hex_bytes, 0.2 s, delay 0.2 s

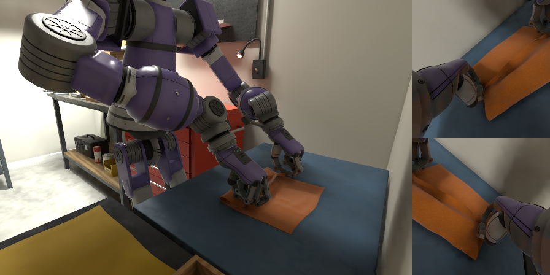R 95 288 439, 0 100 0, 80 0 -60, 0, tips 19 44 106, 20 58 107, 7 45 63, -10 43 56. L 233 289 594, 0 100 0, -68 0 73, 0, tips 17 -46 105, 18 -59 106, 7 -45 63, -10 -43 56. Base. Camera 1156, 0 28 96, 100 -1 0

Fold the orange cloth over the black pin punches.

802800807800800800FFF8008008008008008008008008008008008007FD804809800800800FFF800800800800800800800800800800800800800800800
